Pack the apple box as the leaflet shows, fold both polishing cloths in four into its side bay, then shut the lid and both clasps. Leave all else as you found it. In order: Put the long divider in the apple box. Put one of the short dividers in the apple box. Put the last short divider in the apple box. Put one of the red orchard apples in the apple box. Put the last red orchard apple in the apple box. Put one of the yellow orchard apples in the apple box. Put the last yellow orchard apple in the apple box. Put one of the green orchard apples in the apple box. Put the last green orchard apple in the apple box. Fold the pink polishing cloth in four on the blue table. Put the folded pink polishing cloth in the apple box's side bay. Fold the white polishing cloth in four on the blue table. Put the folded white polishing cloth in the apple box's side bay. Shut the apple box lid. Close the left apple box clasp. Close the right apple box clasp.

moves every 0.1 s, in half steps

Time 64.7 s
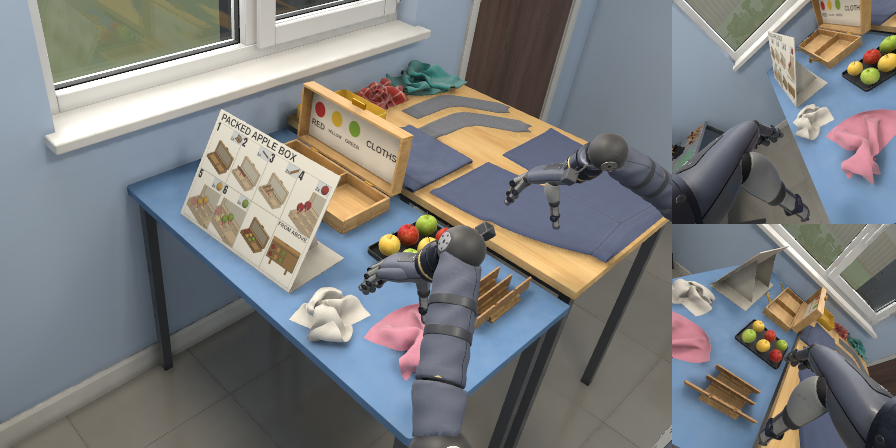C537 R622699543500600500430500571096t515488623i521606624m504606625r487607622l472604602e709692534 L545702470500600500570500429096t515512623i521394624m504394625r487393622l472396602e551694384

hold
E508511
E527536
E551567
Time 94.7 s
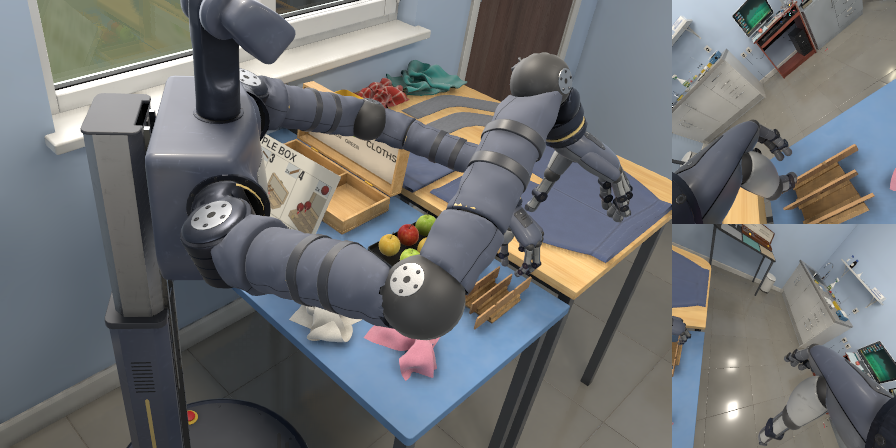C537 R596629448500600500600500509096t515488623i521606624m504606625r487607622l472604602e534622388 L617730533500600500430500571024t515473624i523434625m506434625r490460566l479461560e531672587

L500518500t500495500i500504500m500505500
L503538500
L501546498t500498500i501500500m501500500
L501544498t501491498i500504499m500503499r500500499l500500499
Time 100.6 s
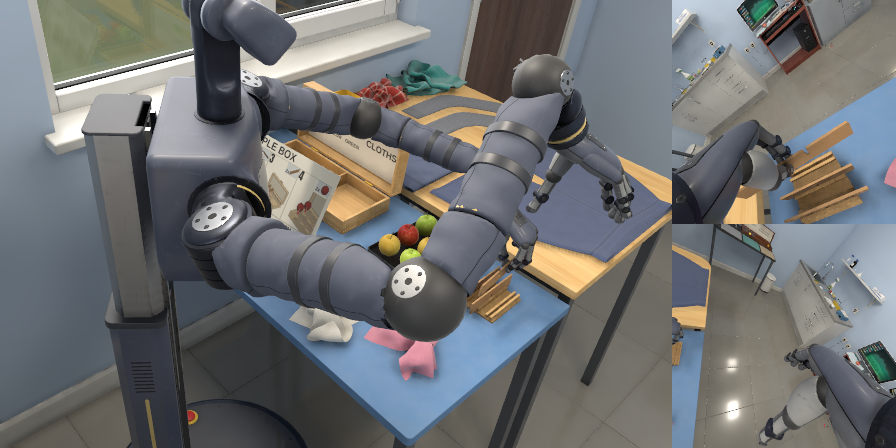C537 R597629448500600500600500509096t515488623i521606624m504606625r487607622l472604602e534622388 L614730537500600500425500566000t515459624i523446626m506446625r490458556l478458551e529674591

L446446552500478500500e456466579
L447446551500478500500
L449448549500478500500
L449454549500478503500
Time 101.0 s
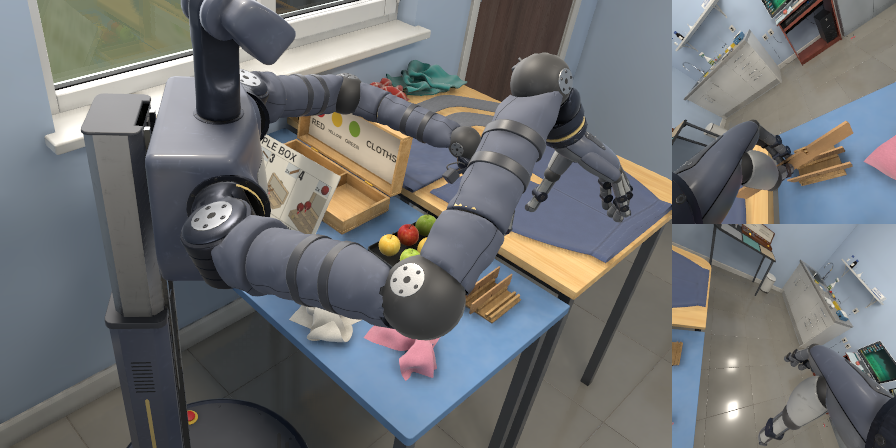C537 R596629448500600500600500509096t515488623i521606624m504606625r487607622l472604602e534622388 L602719548501600500415501553000t515459624i523446626m506446625r490458556l478458551e519667607

L446462552500476503500
L443472557500474500500
L439480562500472500500
L437486561499470502500
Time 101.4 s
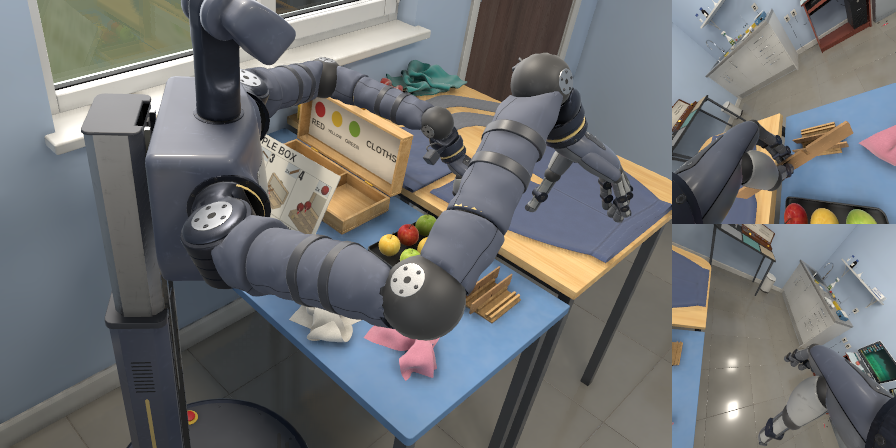C537 R596629448500600500600500509096t515488623i521606624m504606625r487607622l472604602e534622388 L590713561501600500406501535000t515459624i523446626m506446625r490458556l478458551e505663618

L437488561499470502500
L437488561500470503500
L437488561502470501500
L437488561502470501500
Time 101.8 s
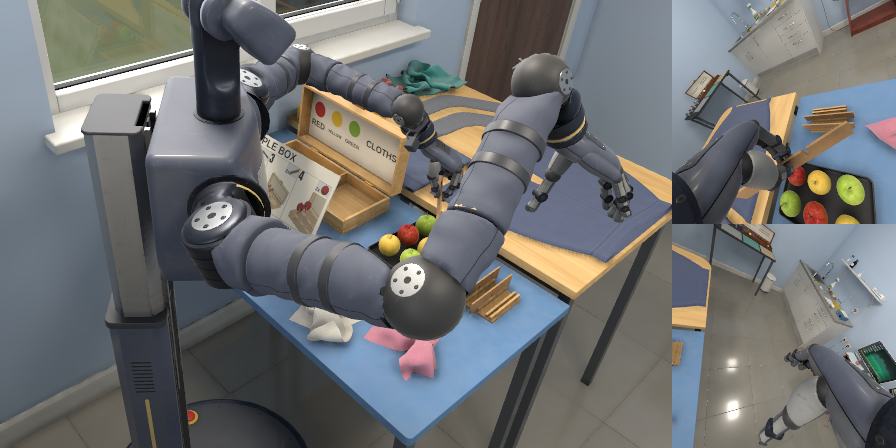C537 R596629448500600500600500509096t515488623i521606624m504606625r487607622l472604602e534622388 L576710574501600500401501513000t515459624i523446626m506446625r490458556l478458551e490659626

L437490561500470500500
L437490561499470502500
L437488561499470502500
L437488561502470501500
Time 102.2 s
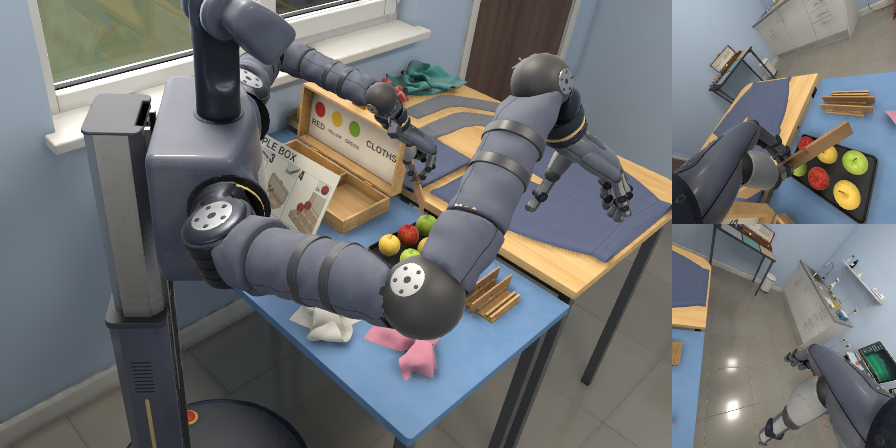C537 R596629448500600500600500509096t515488623i521606624m504606625r487607622l472604602e534622388 L562708588500600500401500490000t515459624i523446626m506446625r490458556l478458551e474653631

L439488559502470501500
L437490561500472500500
L436494562500474500500
L438496563501478498500
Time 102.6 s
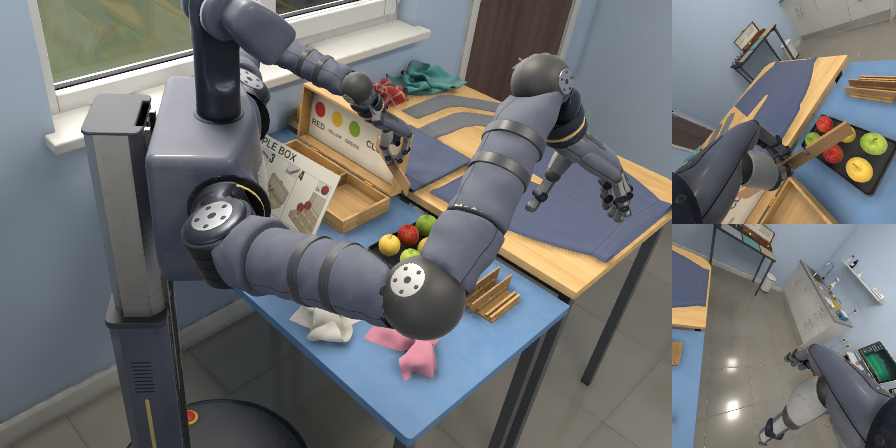C537 R596629448500600500600500509096t515488623i521606624m504606625r487607622l472604602e534622388 L549706601501600500405501470000t515459624i523446626m506446625r490458556l478458551e457645632

L439498562501480498500e421466489
L439500562501480498500
L439500565502480497500
L438500563502480497500
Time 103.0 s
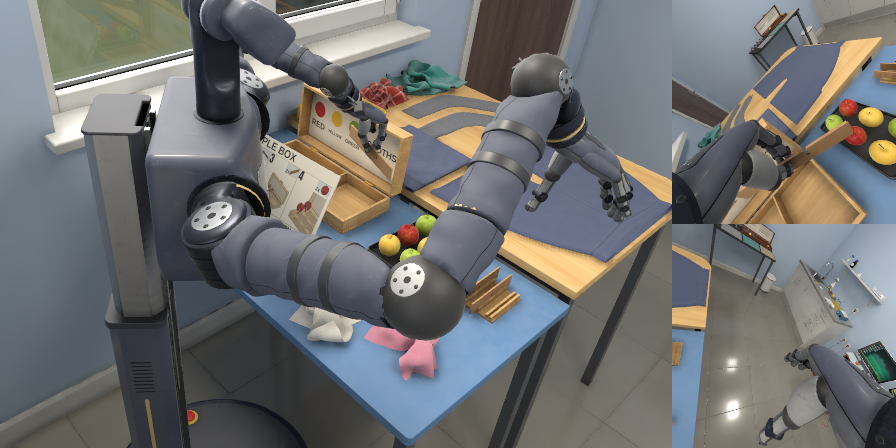C537 R596629448500600500600500509096t515488623i521606624m504606625r487607622l472604602e534622388 L536706615503600502410504456000t515459624i523446626m506446625r490458556l478458551e440638628

L438500563500480497500
L438500563500480497500
L439500565502480497500e441476469
L439500562502480497500e444482468
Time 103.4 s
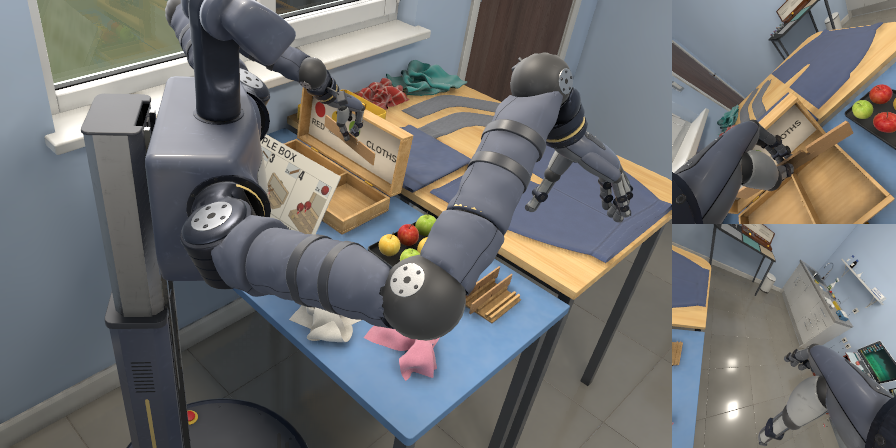C537 R596629448500600500600500509096t515488623i521606624m504606625r487607622l472604602e534622388 L523706629506600503418506443000t515459624i523446626m506446625r490458556l478458551e426631622

L439500562502482497500e445482467
L438502563502482497500
L439504565501482498500
L442512561500486497500
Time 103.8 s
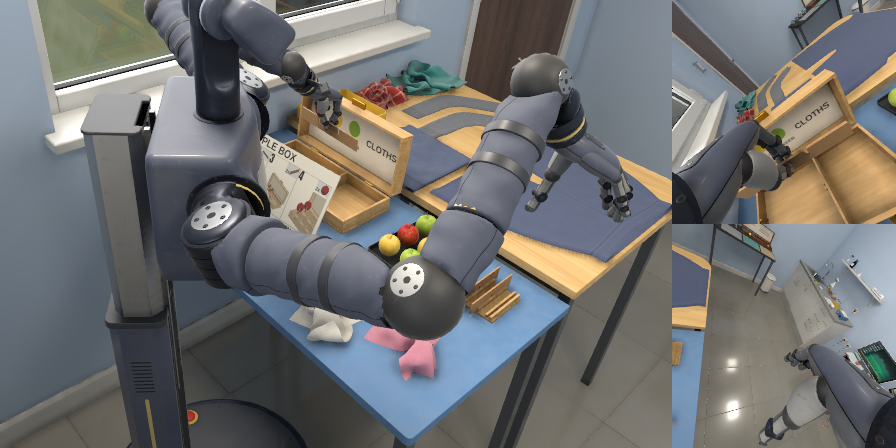C537 R596629448500600500600500509096t515488623i521606624m504606625r487607622l472604602e534622388 L510707642507600505427508433000t515459624i523446626m506446625r490458556l478458551e416627615

L444524558
L444532558
L443536557
L443538557
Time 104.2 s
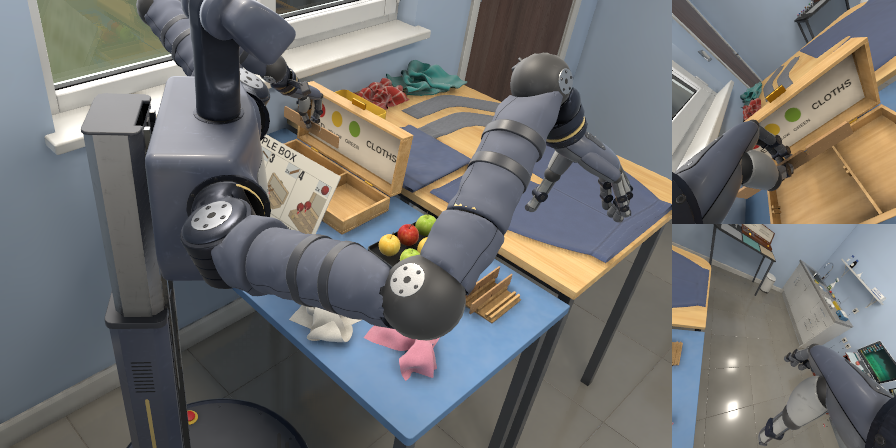C537 R596629448500600500600500509096t515488623i521606624m504606625r487607622l472604602e534622388 L497714655508600504428509431000t515459624i523446626m506446625r490458556l478458551e413624612

L444536558
L459526542
L481512518
hold
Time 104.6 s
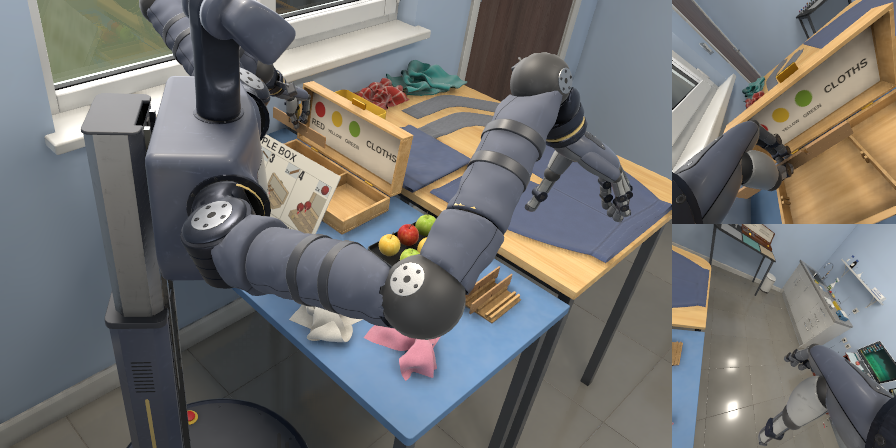C537 R596629449500600500600500509096t515488623i521606624m504606625r487607622l472604602e534622388 L490719662508600504428509432000t515459624i523446626m506446625r490458556l478458551e415623612

hold
hold
E510499
E535497
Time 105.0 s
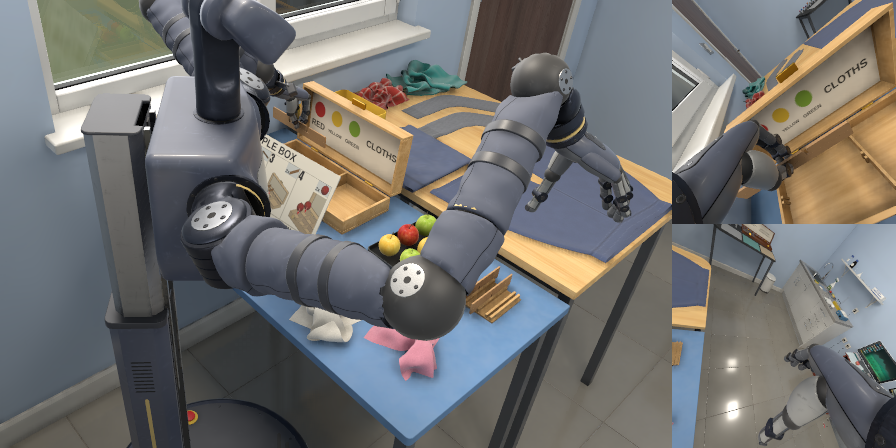C537 R596629448500600500600500509096t515488623i521606624m504606625r487607622l472604602e534622388 L490718662508600505428509431000t515459624i523446626m506446625r490458556l478458551e415623612

E568494
E596492
E608491
E599491
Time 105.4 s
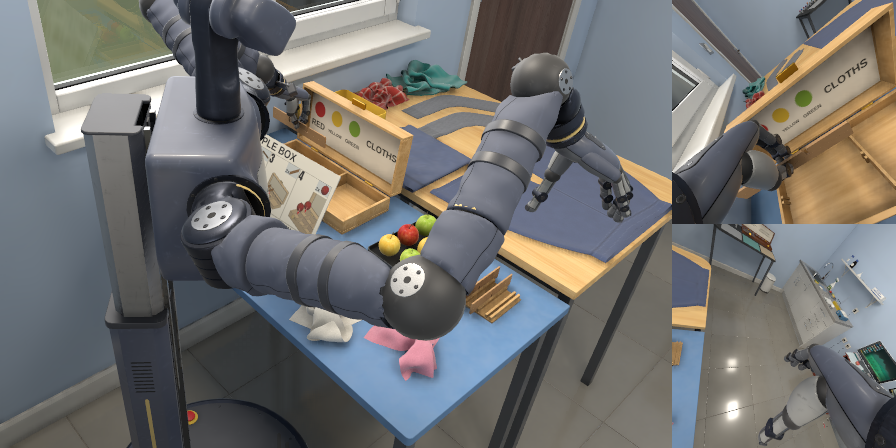C537 R596629448500600500600500509096t515488623i521606624m504606625r487607622l472604602e534622388 L491718662508600505428509431000t515459624i523446626m506446625r490458556l478458551e414623612

E571494
hold
hold
hold
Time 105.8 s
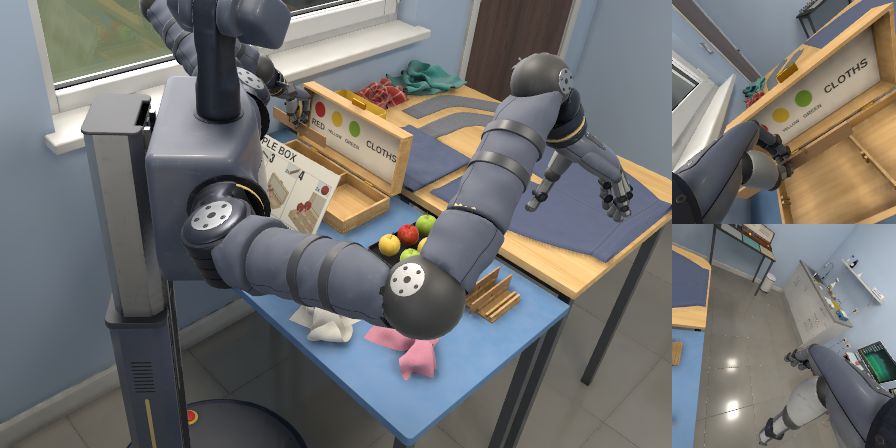C537 R596629448500600500600500509096t515488623i521606624m504606625r487607622l472604602e534622388 L491718662508600505428509431000t515459624i523446626m506446625r490458556l478458551e414623612

hold
hold
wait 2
Le504492501
Le516482505
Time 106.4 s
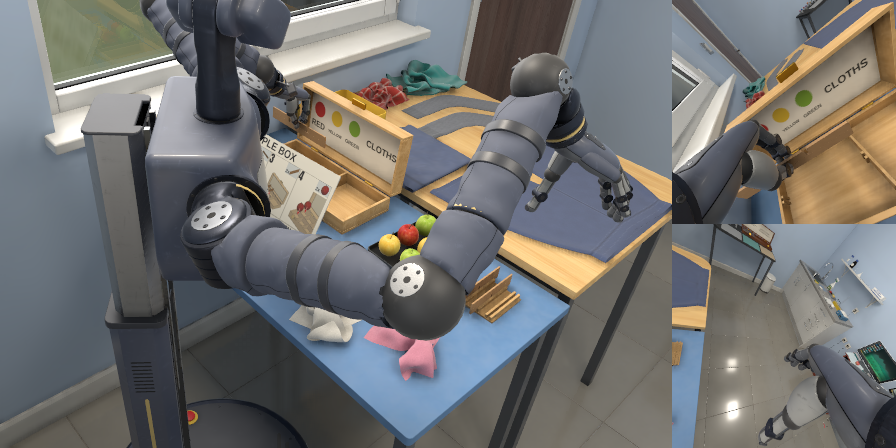C537 R596629448500600500600500509096t515488623i521606624m504606625r487607622l472604602e534622388 L490718662508600505428509431000t515459624i523446626m506446625r490458556l478458551e415623613

Le523474507
Le523476507
Le521480505
Le518482504
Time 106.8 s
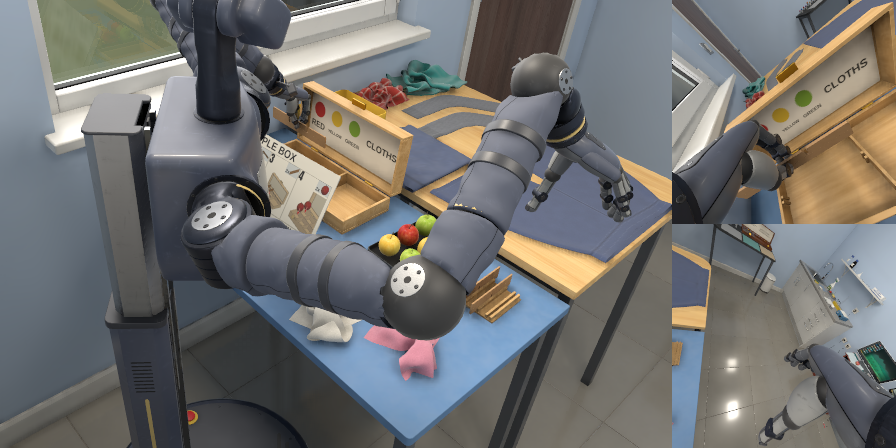C537 R596629448500600500600500509096t515488623i521606624m504606625r487607622l472604602e534622388 L490718662508600505428509431000t515459624i523446626m506446625r490458556l478458551e420618614

Le518484504
Le518484504
hold
Le516486503
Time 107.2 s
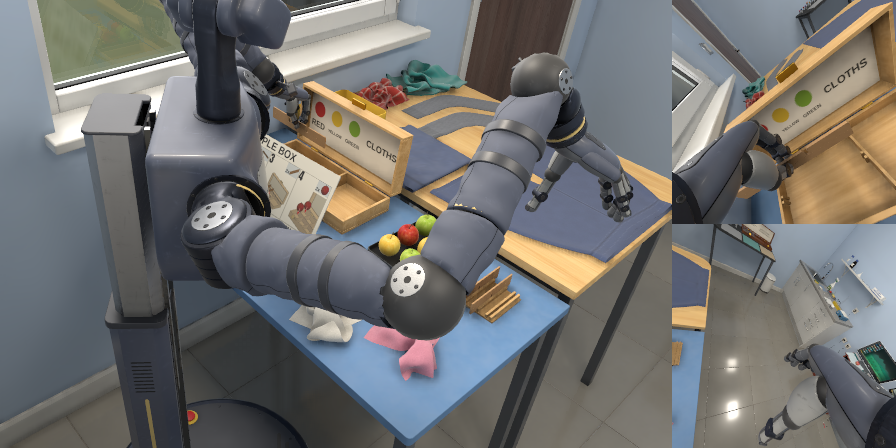C537 R596629448500600500600500509096t515488623i521606624m504606625r487607622l472604602e534622388 L491718662508600505428509431000t515459624i523446626m506446625r490458556l478458551e423615615

hold
Le516488503
hold
hold
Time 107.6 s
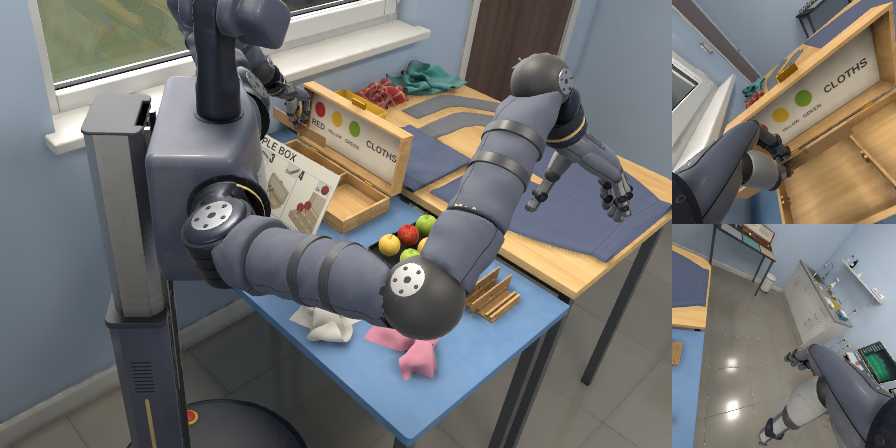C537 R596629448500600500600500509096t515488623i521606624m504606625r487607622l472604602e534622388 L490718662508600504428509431000t515459624i523446626m506446625r490458556l478458551e426612615

hold
L502522499
L504546499
L506556498e508544523
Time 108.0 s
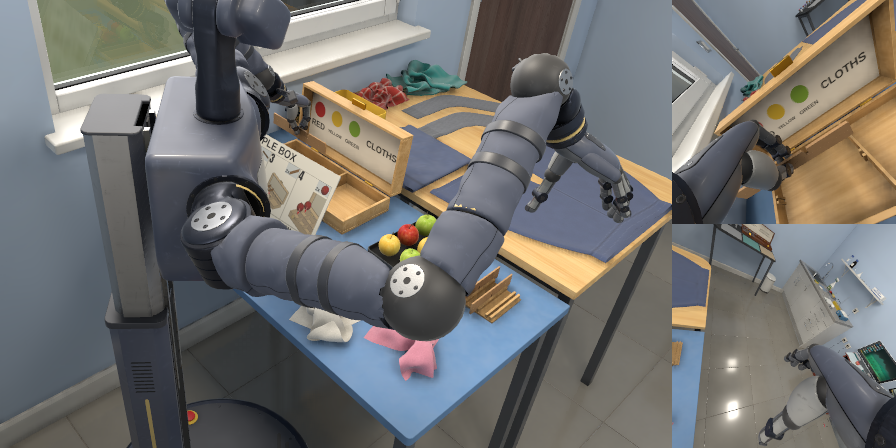C537 R596629448500600500600500509096t515488623i521606624m504606625r487607622l472604602e534622388 L491725662508600504428509431000t515459624i523446626m506446625r490458556l478458551e426616617

L504556499
L503554497
L503552497
L501554497
